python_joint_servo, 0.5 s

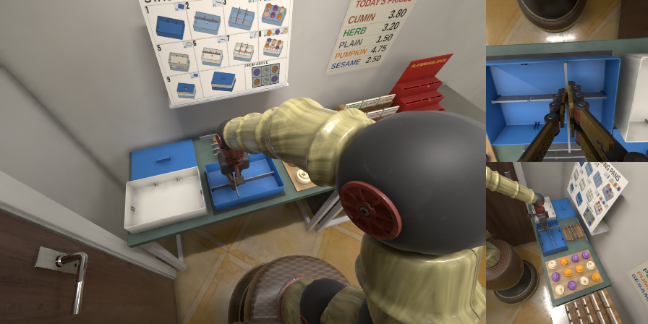R joints -28 -7 33 108 -1 44 14, 427 209 92, 4 0 -100, -26 97 -1, 3. Torso joints 58. Base. Camera 46 191 769, 57 -2 -82, -3 -100 0
arm.servo_j([-0.493, -0.129, 0.577, 1.880, -0.022, 0.771, 0.249])
arm.gripper.move(0.003)
torso.move(0.058)
base.move(0.000, 0.000, 0.000)

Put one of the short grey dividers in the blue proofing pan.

arm.servo_j([-0.483, -0.055, 0.606, 1.849, 0.000, 0.747, 0.223])
arm.gripper.move(0.000)
